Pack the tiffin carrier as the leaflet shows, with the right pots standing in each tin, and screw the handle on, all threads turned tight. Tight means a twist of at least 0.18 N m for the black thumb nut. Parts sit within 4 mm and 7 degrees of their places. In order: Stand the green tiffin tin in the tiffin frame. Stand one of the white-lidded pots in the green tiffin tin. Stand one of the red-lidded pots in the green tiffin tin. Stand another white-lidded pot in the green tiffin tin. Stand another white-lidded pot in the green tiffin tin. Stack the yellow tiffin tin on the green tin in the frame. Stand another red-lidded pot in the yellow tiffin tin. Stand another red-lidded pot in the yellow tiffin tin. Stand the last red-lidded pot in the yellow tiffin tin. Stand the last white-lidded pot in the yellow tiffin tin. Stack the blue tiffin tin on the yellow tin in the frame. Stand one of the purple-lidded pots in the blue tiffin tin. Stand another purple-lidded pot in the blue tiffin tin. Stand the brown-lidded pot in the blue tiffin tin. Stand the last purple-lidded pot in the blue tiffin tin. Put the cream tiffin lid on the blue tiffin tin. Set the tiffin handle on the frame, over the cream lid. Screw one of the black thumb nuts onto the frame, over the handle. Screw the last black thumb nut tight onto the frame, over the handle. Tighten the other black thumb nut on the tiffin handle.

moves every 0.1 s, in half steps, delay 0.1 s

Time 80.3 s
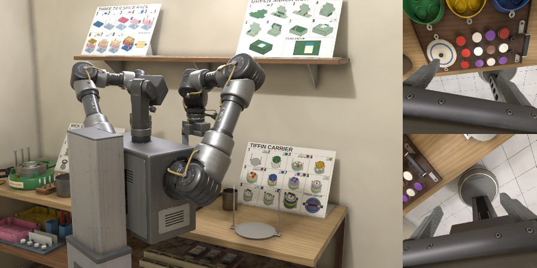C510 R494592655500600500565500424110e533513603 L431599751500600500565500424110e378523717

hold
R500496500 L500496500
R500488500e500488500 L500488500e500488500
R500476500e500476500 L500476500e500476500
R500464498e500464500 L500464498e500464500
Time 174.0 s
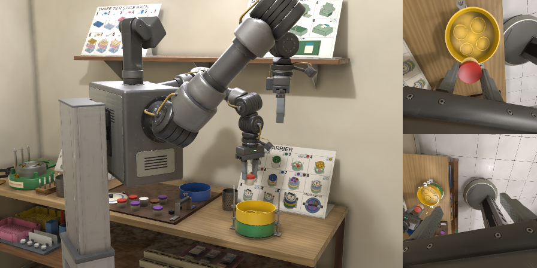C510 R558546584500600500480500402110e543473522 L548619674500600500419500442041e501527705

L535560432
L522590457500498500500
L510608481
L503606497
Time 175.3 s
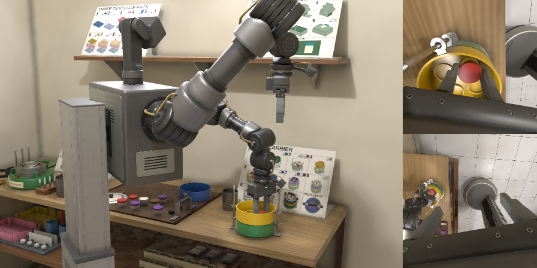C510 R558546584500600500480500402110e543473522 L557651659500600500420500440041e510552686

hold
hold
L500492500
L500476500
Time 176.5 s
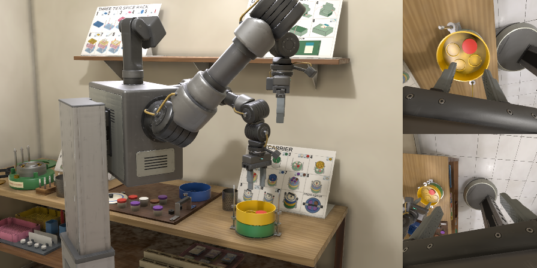C510 R558546584500600500480500402110e543473522 L550623664501600500419501441051e505531699

L410514570499506502500
L410520570500506500500
L408520570500506500500
L410520568500506502500
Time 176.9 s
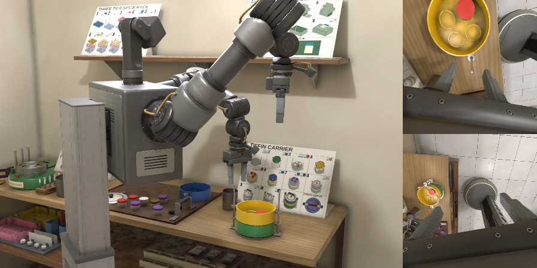C510 R558546584500600500480500402110e543473522 L532624678501600500417501445051e493528717

L410520568500506502500e427506572
L410520568500506502500e422504569
L412518567500506500503e420506561
L409520566500506500500
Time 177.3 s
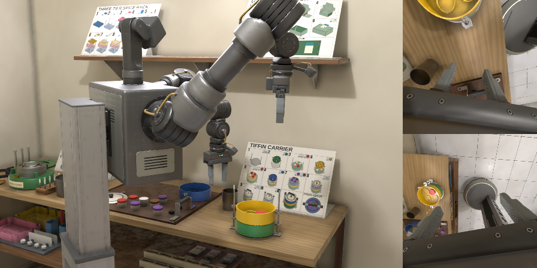C510 R558546584500600500480500402110e543473522 L514628692501600500414501448051e478530732

L408520562500506500500
L406520562499506502500
L406518560500506502500
L405518558500506500500e394512539
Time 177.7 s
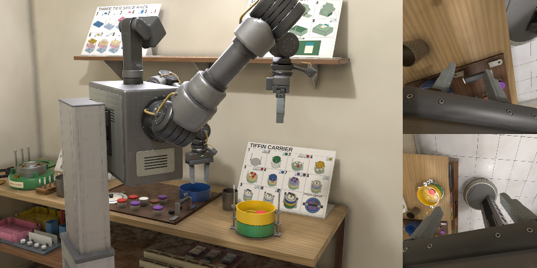C510 R558546584500600500480500402110e543473522 L495632706500600500412500452054e459533744

L402520555500506500500e383524535
L404518553500506500500e373534529
L400520554500506502500
L402520553500506500500
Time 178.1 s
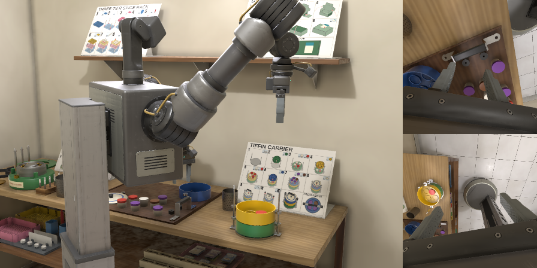C510 R558546584500600500480500402110e543473522 L478636716501600500410500456054e435538752

L399520552500506500500
L399520550500506500500
L401518549
L399518552502504501500
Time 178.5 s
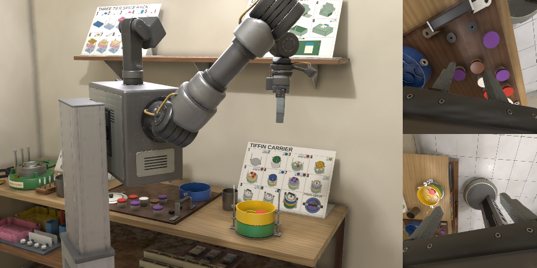C510 R558546584500600500480500402110e543473522 L455640728501600499408500460054e407543752

L399520552502506501500
L403522549500506500500
L404530546500506500500
L414540544500506500500
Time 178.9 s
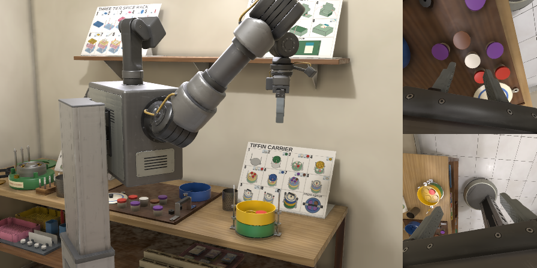C510 R558546584500600500480500402110e543473522 L435644738500600500407500464054e382546745

L434546533
L466542519502502500500e493496498
L489530507502502500500
hold
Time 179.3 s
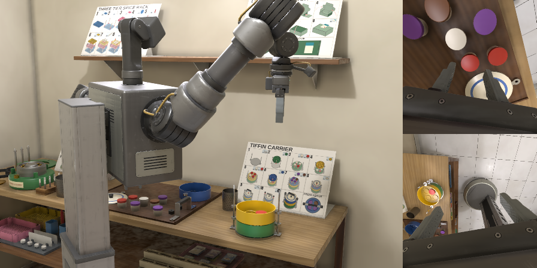C510 R558546584500600500480500402110e543473522 L421653745500600500406500466054e372547740

L502502500
hold
hold
L500508500
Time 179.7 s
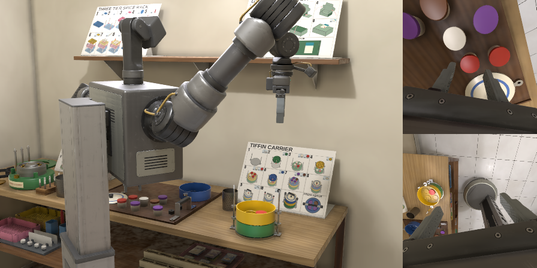C510 R558546584500600500480500402110e543473522 L421655745500600500406500467054e373547740

L500520500
L500532500
L500540500
L500536500
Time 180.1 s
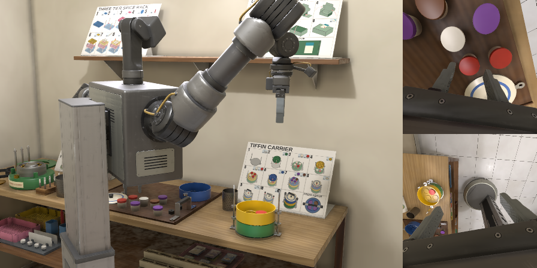C510 R558546584500600500480500402110e543473522 L421658745500600500406500467054e375547742

L500526500
hold
L500504500
L500500500
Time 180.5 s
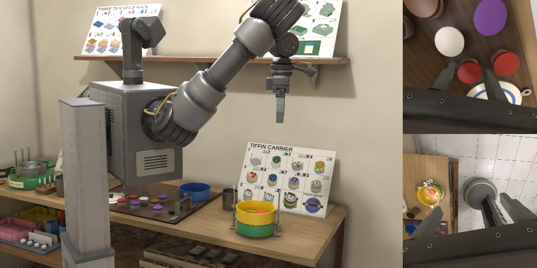C510 R558546584500600500480500402110e543473522 L421664745500600500406500467054e379548744

L500500500500500500460
L500500500500500500460
L500500500500500500460
L500500500500500500460
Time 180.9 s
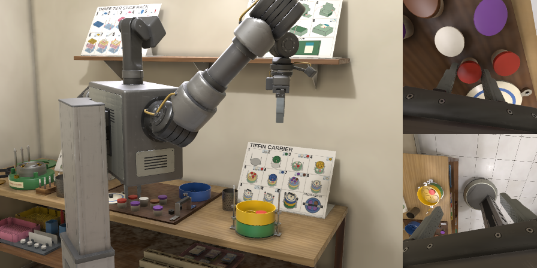C510 R558546584500600500480500402110e543473522 L421664745500600500406500467042e380548744

L500500500500500500490
L500500500500500500490
L500490500500500500490
L500474500
L503448497
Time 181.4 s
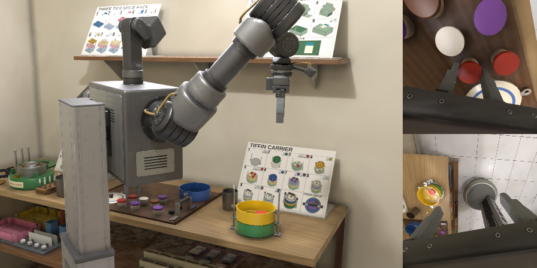C510 R558546584500600500480500402110e543473522 L421663745500600500406500467041e379548743

L507420494
L526410489500498502500
L555420480500494502500
L584444471499494502500
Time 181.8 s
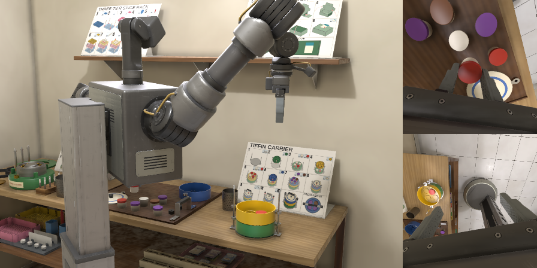C510 R558546584500600500480500402110e543473522 L423650744501600500406501466041e372546740

L602466464498494500500
L608480461500494500500
L609484459500494500500
L609484459500494500500
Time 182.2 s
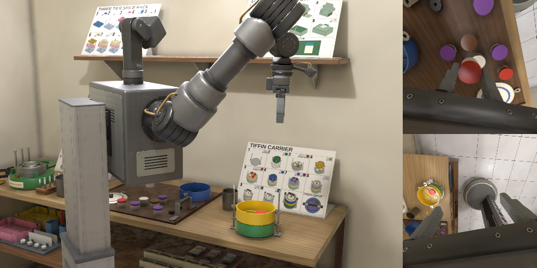C510 R558546584500600500480500402110e543473522 L442641738500600500408500462041e388546747

L605484460498494500500
L609484459500492500500
L607484459500492500500
Re500500502 L609484459500494498500e625484498
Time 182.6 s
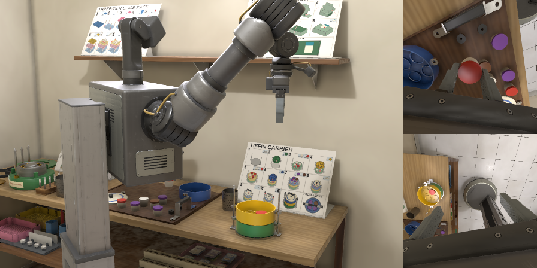C510 R558546584500600500480500402110e543473522 L467638728500600500410500457041e414546753

Re500500502 L607484459500494498500e627468489
L608482461500494500500e622468484
L606482461500494500500e615480474
L610482461500494500500e613488466
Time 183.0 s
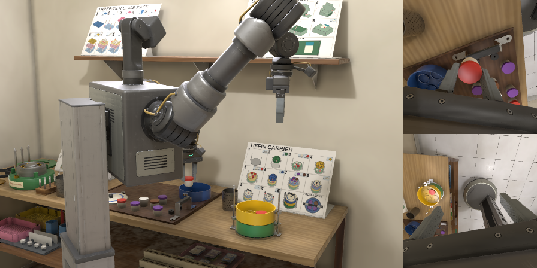C510 R558546584500600500480500402110e543473522 L489634720500600500412500453041e439542751

L607484459500494500500e604486464
L604484456500494498500e602476454
L602484454500492498500e600470446
L602482448500492500500e599478441
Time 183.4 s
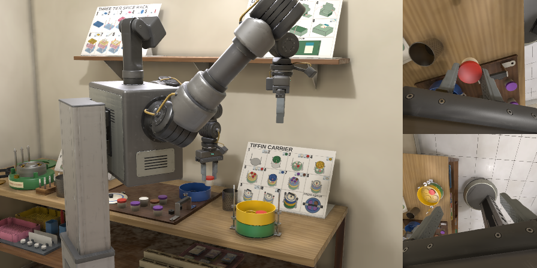C510 R558546584500600500480500402110e543473522 L511631712500600500414500449041e462538743

L599484443500494500500
L593484436501494498500
L592482430501494498500e581484428
L582484422500494500500e581476418
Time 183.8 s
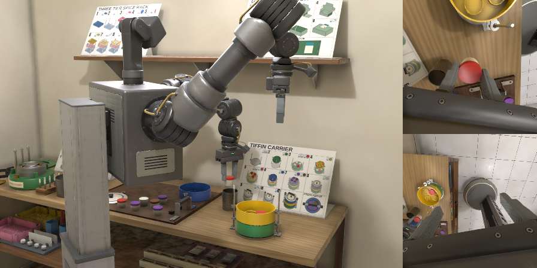C510 R558546584500600500480500402110e543473522 L531628699500600500417500444041e481535731

L576484417500494500500e574482416
L566504418500492500500e563504423
L553536429500494498500
L535570450500496498500
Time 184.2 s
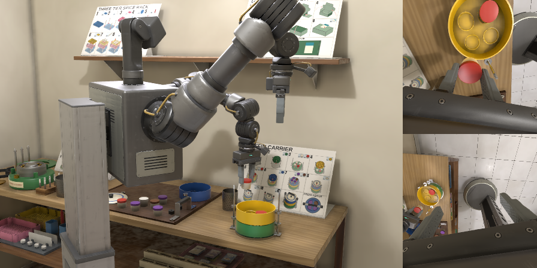C510 R558546584500600500480500402110e543473522 L546627683499600500420499441041e497533713

L517596477
L503594495
L499576502
L499552502
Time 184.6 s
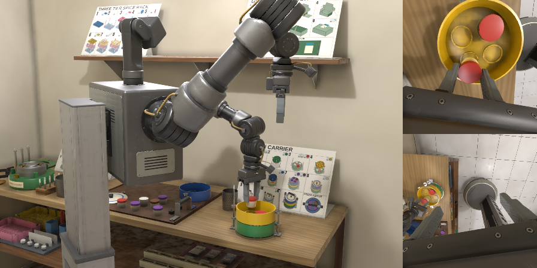C510 R558546584500600500480500402110e543473522 L549645678500600500420500440041e502545705

L500532500
L500518498
hold
hold
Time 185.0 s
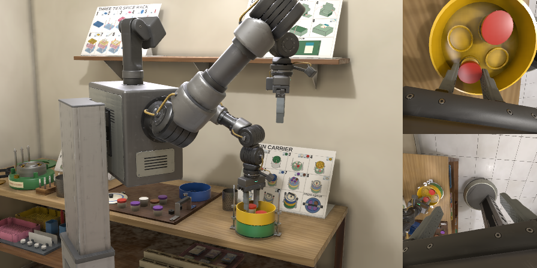C510 R558546584500600500480500402110e543473522 L549651678500600500420500440041e503551704

hold
L498500500500498500510
hold
hold
hold
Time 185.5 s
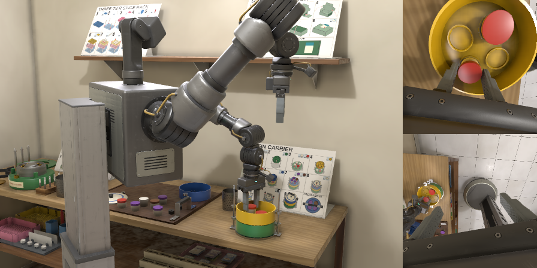C510 R558546584500600500480500402110e543473522 L549651678500600500421500439051e502552704

L500492502
L500476502
L500448500
L500418498
